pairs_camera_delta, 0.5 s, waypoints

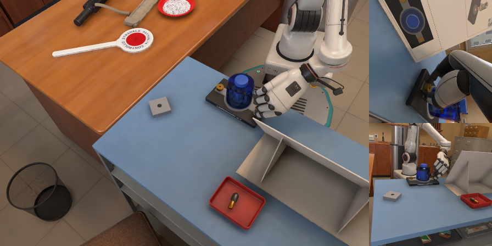R 270 -52 1084, -42 19 89, -62 65 -43, 10, tips 20 44 176, 23 87 178, 9 64 89, -14 61 80, -31 60 72. Base. Camera 926, -5 -56 -82

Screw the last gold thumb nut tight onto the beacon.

position x=-1 y=-2 z=+2 rotation rx=+1.2 ry=+5.1 rz=+7.9 grip=-10 thumb thumb_x=+6 thumb_y=+23 thumb_z=-7 index index_x=+2 index_y=-20 index_z=-6 middle middle_x=+0 middle_y=+0 middle_z=+0 ring ring_x=-1 ring_y=+1 ring_z=+0 little little_x=+1 little_y=+0 little_z=+0 | base forward=+0 left=+0 turn_left=+0.0
